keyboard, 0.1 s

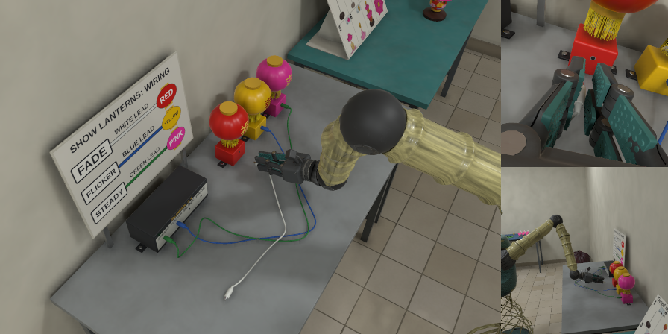R 49 1081 982, -81 32 50, 53 0 85, 12. Base. Camera 1142, 1 75 66, 100 -1 0

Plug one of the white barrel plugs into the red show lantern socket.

> a3 f1 w1 x5
